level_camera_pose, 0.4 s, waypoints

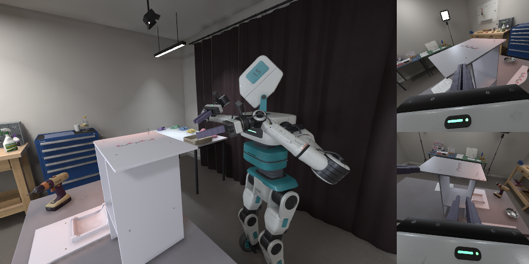R -13 151 969, -70 42 -57, -63 0 78, 18. L -1 165 674, -97 23 -7, -6 7 100, 2. Base. Camera 703, -1 22 98, 100 3 0
R497538492430542443437500578018 L500541418403523493494507600002 B500500500

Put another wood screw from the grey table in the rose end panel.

R497538492430542442436500577018 L478532417402510481482506598000
